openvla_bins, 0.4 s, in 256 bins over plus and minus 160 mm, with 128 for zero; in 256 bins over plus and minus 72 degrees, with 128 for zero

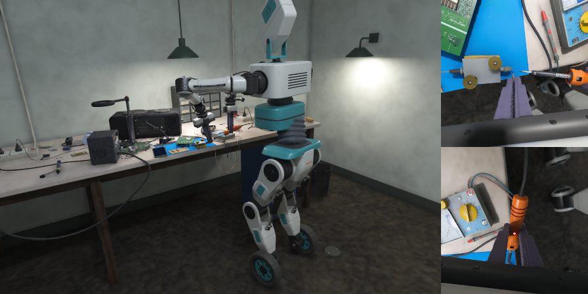R 62 -104 1863, 0 95 30, 28 29 -91, 21. L -64 -39 1816, 25 87 41, 82 -42 38, 3. Base. Camera 566, -4 -95 -31

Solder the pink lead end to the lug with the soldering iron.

128 128 128 128 128 128 1 126 130 133 128 128 128 0 128 128 128
